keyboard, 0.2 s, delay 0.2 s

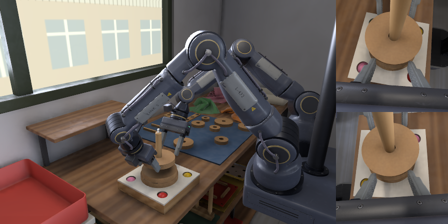R -1 465 871, -30 82 -48, -84 0 54, 63. L -70 464 763, 30 82 48, 85 0 -53, 64. Base. Camera 591, 0 34 94, 100 0 0

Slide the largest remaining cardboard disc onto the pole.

R> d1 f3 x1 L> f3 w1 x1
